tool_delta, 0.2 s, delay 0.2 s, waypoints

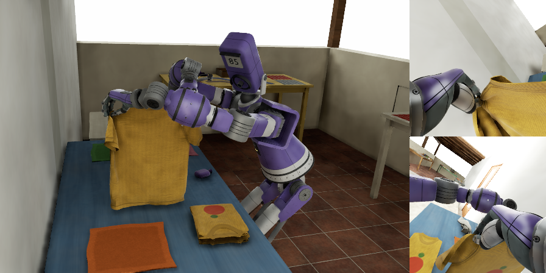R -39 363 1334, -2 92 -39, -4 -39 -92, 0, tips 16 45 122, 19 57 126, 4 53 125, -13 50 122. L -311 362 1257, -52 81 27, 72 59 -38, 0, tips 16 -46 121, 21 -60 125, 4 -57 125, -12 -53 122. Base. Camera 1560, 1 32 95, 100 -5 0

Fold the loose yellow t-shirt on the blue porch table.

R510557480499500500500t502521490i500482493m501494497r500500500 L464498451506498498500t503482491i499517493m500506498r500499500 B500500500
